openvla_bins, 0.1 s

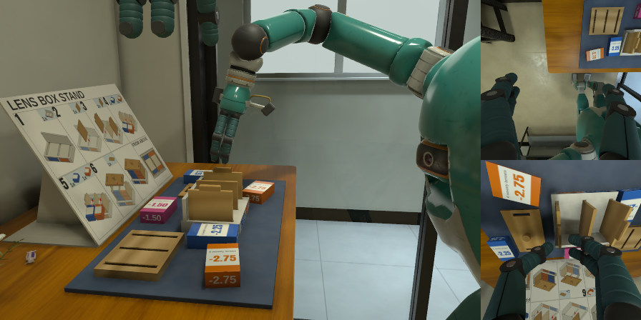R -39 -14 799, -25 94 22, -12 19 -97, 23, tips 0 -21 146, 12 19 146, -12 20 146. L -48 -116 322, 1 97 25, 21 -25 94, 126, tips 0 75 145, 12 -74 147, -12 -74 147. Base. Camera 1070, -1 -97 -25

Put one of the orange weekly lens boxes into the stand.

128 128 128 128 128 128 46 128 128 128 128 128 128 128 128 128 128 128 128 128 128 128 255 128 128 128 128 128 128 128 128 128 128 128 128
